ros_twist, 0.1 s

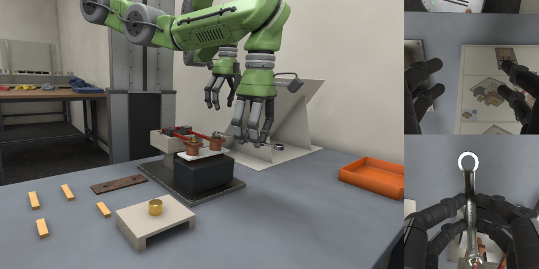R 537 81 132, 0 0 -100, 44 -90 0, 7, tips 19 -13 146, 18 11 146, -18 12 146, -18 -12 146. L 259 180 169, 0 0 -100, -20 98 0, 71, tips 18 44 147, 18 -43 146, -18 -44 147, -18 44 146. Base. Camera 948 -262 271, -86 46 -25, 46 89 5

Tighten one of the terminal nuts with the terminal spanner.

right_twist: {linear: {x: 0.011, y: -0.039, z: 0.001}, angular: {x: 0.02, y: 0.00, z: -0.43}}
right_gripper: {position: 0.000}
right_thumb: {thumb_x: 0.000, thumb_y: 0.000, thumb_z: 0.000}
right_index: {index_x: 0.000, index_y: 0.000, index_z: 0.000}
right_middle: {middle_x: 0.000, middle_y: 0.000, middle_z: 0.000}
right_ring: {ring_x: 0.000, ring_y: 0.000, ring_z: 0.000}
left_twist: {linear: {x: 0.000, y: 0.000, z: 0.000}, angular: {x: 0.00, y: 0.00, z: 0.00}}
left_gripper: {position: 0.072}
left_thumb: {thumb_x: 0.000, thumb_y: 0.000, thumb_z: 0.000}
left_index: {index_x: 0.000, index_y: 0.000, index_z: 0.000}
left_middle: {middle_x: 0.000, middle_y: 0.000, middle_z: 0.000}
left_ring: {ring_x: 0.000, ring_y: 0.000, ring_z: 0.000}
cmd_vel: {linear: {x: -0.001, y: 0.001}, angular: {z: 0.01}}
